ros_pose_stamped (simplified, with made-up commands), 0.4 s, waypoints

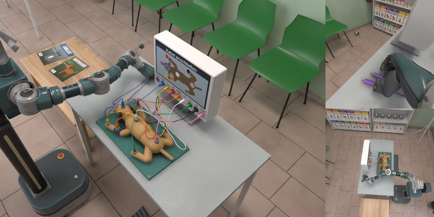R 805 -159 13, 45 11 -89, 25 -97 0, 13, tips 17 28 106, 17 67 108, 6 44 74, -10 40 66, -22 40 59. Base. Camera -63 -1235 1209, 45 51 -74, 75 -66 0
pose: {position: {x: 0.8050, y: -0.1591, z: 0.0127}, orientation: {x: -0.964, y: -0.123, z: -0.235, w: 0.028}}
gripper: {position: 0.0128}
thumb: {thumb_x: 0.0173, thumb_y: 0.0275, thumb_z: 0.1061}
index: {index_x: 0.0175, index_y: 0.0670, index_z: 0.1078}
middle: {middle_x: 0.0064, middle_y: 0.0437, middle_z: 0.0744}
ring: {ring_x: -0.0100, ring_y: 0.0402, ring_z: 0.0660}
little: {little_x: -0.0216, little_y: 0.0395, little_z: 0.0595}
base: {forward: 0.0000, left: 0.0000, turn_left: 0.000}

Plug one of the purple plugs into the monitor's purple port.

pose: {position: {x: 0.8065, y: -0.1643, z: 0.0020}, orientation: {x: -0.964, y: -0.123, z: -0.236, w: 0.027}}
gripper: {position: 0.0131}
thumb: {thumb_x: 0.0173, thumb_y: 0.0271, thumb_z: 0.1059}
index: {index_x: 0.0172, index_y: 0.0672, index_z: 0.1076}
middle: {middle_x: 0.0064, middle_y: 0.0438, middle_z: 0.0736}
ring: {ring_x: -0.0100, ring_y: 0.0397, ring_z: 0.0657}
little: {little_x: -0.0211, little_y: 0.0396, little_z: 0.0585}
base: {forward: 0.0001, left: 0.0001, turn_left: 0.000}
